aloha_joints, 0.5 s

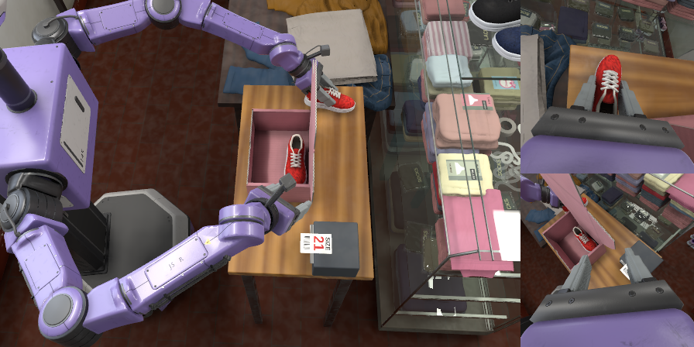R joints 121 62 71 89 104 66 -44, 621 -265 267, 49 53 -69, 73 -68 0, 62. L joints 94 20 58 47 112 29 -4, 792 159 38, 65 -31 -69, -31 -94 13, 41. Torso joints 659. Camera 559 -689 1196, 0 47 -88, 100 -9 -5
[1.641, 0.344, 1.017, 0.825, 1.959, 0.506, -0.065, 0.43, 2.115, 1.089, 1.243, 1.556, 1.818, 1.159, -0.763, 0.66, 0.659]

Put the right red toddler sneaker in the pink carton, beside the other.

[1.769, 0.492, 1.011, 1.066, 1.931, 0.537, -0.087, 0.33, 2.120, 1.093, 1.244, 1.563, 1.815, 1.160, -0.758, 0.66, 0.659]
